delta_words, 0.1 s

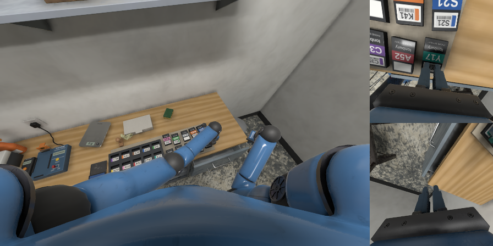R 400 686 304, 15 96 26, -86 0 51, 13. L 169 825 352, 0 100 0, 95 0 32, 13. Base. Camera 869, 0 84 54, 100 0 0

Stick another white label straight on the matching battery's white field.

R right 0 L down 2 B500500500
